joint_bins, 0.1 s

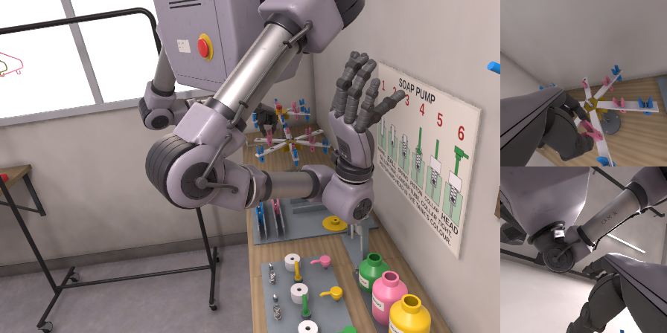R joints -60 -4 128 7 109 -10, 70 -301 593, 60 -28 75, -75 12 65, 96, tips 15 -12 123, 26 105 124, 5 106 125, -16 106 122, -40 102 103. L joints -23 34 116 16 -55 24, 379 412 241, -1 1 -100, -99 -10 1, 9, tips 14 -30 124, 22 -63 125, 5 -45 63, -12 -43 56, -28 -40 50. Torso joints 705. Base. Camera -421 -644 747, 49 75 -44, 79 -60 -14

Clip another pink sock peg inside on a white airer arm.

128 128 128 128 128 128 255 128 128 128 128 128 128 128 128 128 128 128 128 128 128 128 131 126 123 129 130 127 0 128 128 128 128 128 128 128 128 128 128 128 128 128 128 128 128 128 128 128
